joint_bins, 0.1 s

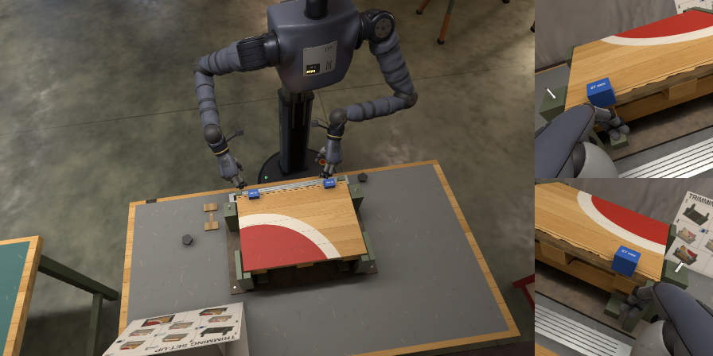R joints -52 31 29 124 62 -45 0, 279 -365 153, 4 35 -94, 99 -12 0, 64, tips 15 7 124, 24 86 125, 6 86 125, -10 40 66, -22 39 59. L joints 26 28 -82 123 -5 -73 92, 332 -42 152, -3 -38 -93, -100 8 0, 64, tips 15 -7 125, 24 -86 125, 6 -86 125, -10 -40 66, -21 -39 60. Torso joints 853. Base. Camera 1003 -405 1339, -50 10 -86, 27 96 -5

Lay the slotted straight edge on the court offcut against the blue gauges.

135 130 120 113 129 134 120 170 128 128 128 128 128 128 128 128 128 128 128 128 128 128 128 126 121 125 112 123 134 128 170 128 128 128 128 128 128 128 128 128 128 128 128 128 128 128 129 128 128 128
